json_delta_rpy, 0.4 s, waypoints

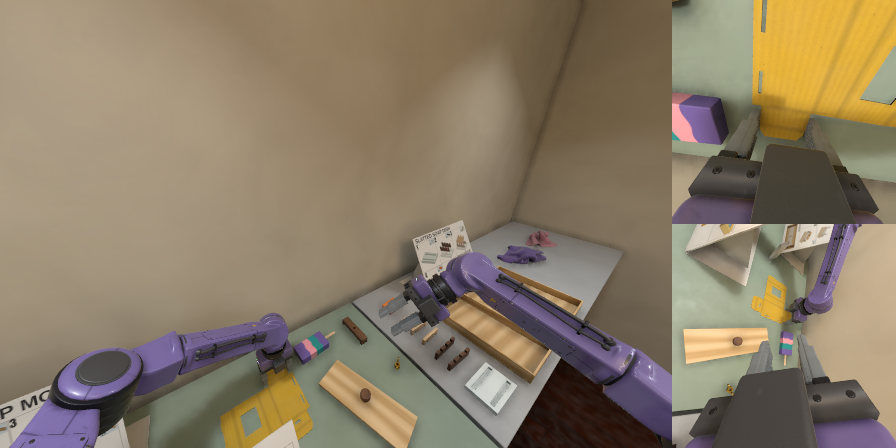R 543 -109 1171, -7 78 -62, 36 60 71, 38. L 606 211 875, 11 8 -99, -60 80 0, 65. Base. Camera 142 3 1587, 92 3 -39, 4 -100 0

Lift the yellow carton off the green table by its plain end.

{"right": {"position": {"x": 0.4, "y": 0.0, "z": -0.2}}, "left": {"position": {"x": -9.1, "y": -6.6, "z": 9.1}, "rotation": {"roll": 22.4, "pitch": -26.5, "yaw": -5.4}, "grip": 0.64}}
